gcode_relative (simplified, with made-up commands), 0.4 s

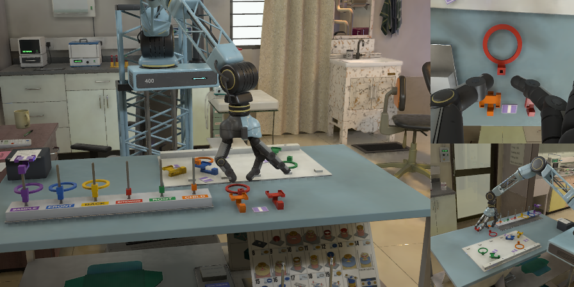R 844 98 65, 1 3 -100, 11 99 3, 27, tips 0 -26 176, 30 118 163, 0 24 178, -30 125 157. Base. Camera 2092 -331 524, -93 26 -27, 27 96 -1

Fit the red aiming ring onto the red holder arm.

G91 G1 X-0.2 Y-1.3 Z-21.0 A0.0 B0.0 C0.0 S27.6
